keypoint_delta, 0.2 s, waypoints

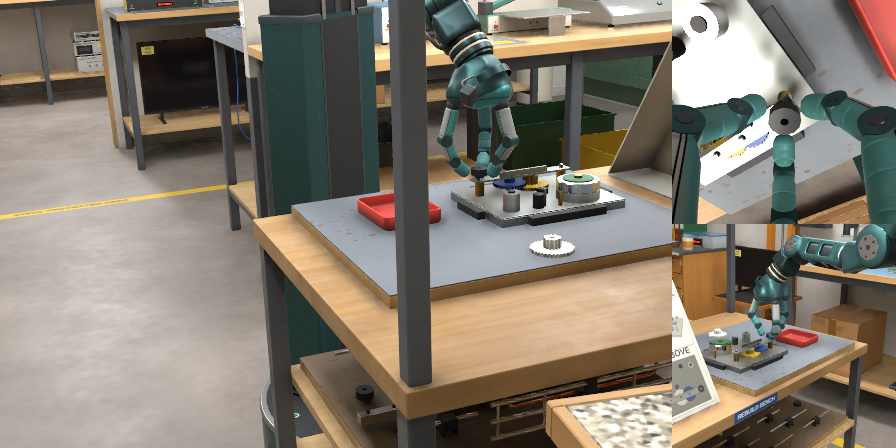R 197 331 1264, 0 100 0, -67 0 74, 31, tips 0 -24 152, 21 12 153, -21 12 152. Base. Camera 411, -2 31 95, 100 5 0

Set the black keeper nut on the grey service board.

R500502500493500507506500492t500505500i495497500m504498500 B500500500
